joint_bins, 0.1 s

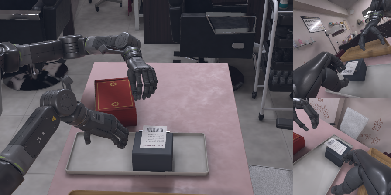R joints 107 63 -75 121 81 -73 62, 479 -183 140, -2 29 -96, 100 8 0, 82, tips 15 -2 124, 21 95 126, 4 95 125, -13 95 122, -27 94 108. L joints 87 37 -63 84 122 -48 -30, 582 27 150, 1 -60 -80, -39 73 -55, 24, tips 15 -27 124, 21 -66 126, 4 -66 125, -12 -67 122, -28 -69 109. Torso joints 184. Base. Camera 579 -1171 908, 2 84 -54, 100 -4 -3

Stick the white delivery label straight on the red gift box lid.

128 128 128 128 128 128 128 218 128 128 128 128 128 128 128 128 128 128 128 128 128 128 128 125 118 136 111 136 116 105 65 128 128 128 128 128 128 128 128 128 128 128 128 128 128 128 128 128 128 128
